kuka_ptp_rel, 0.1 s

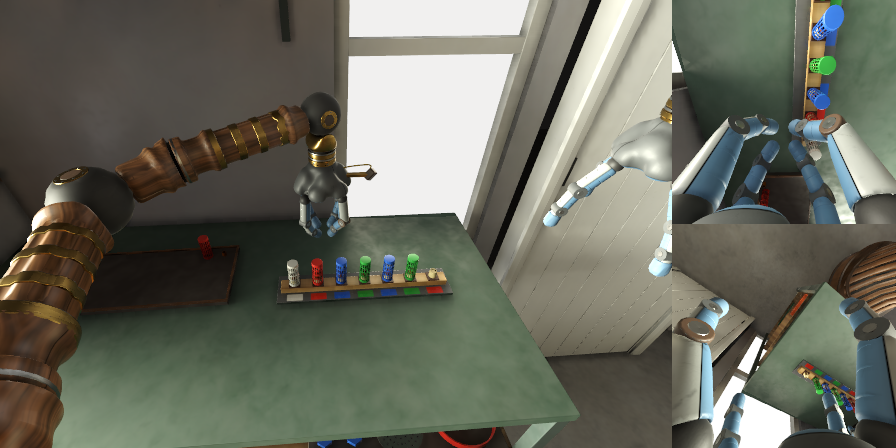R joints 70 106 -75 100 108 -101 -56, 628 -441 311, 0 0 -100, 0 100 0, 195, tips 0 -110 179, 109 0 179, 0 109 179, -109 0 179. L joints 29 90 -82 85 89 -98 111, 760 102 157, 0 0 -100, -58 -82 0, 27, tips 0 23 178, 24 0 179, 0 -24 179, -24 0 179. Torso joints 248. Base. Camera 124 7 656, 79 8 -61, 10 -99 0

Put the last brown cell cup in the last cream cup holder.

R: PTP_REL {A1 -0.01, A2 0.09, A3 0.08, A4 -0.10, A5 0.09, A6 -0.08, A7 -0.04}
L: PTP_REL {A1 2.18, A2 0.01, A3 -0.27, A4 0.37, A5 0.09, A6 0.27, A7 -1.79}
L: GRIP(27.6)
SET_torso({t1 -1.4})
